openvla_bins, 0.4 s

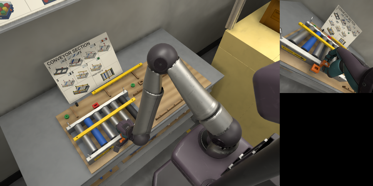R -85 215 1059, -3 51 86, -61 -69 39, 13, tips 15 34 123, 22 63 125, 5 62 124, -10 43 56, -22 42 51. Base. Camera 1130, -1 -56 -83

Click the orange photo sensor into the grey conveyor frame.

127 134 133 128 128 128 0 127 128 128 128 128 128 128 128 128 128 128 128 128 128 128 128 128 128
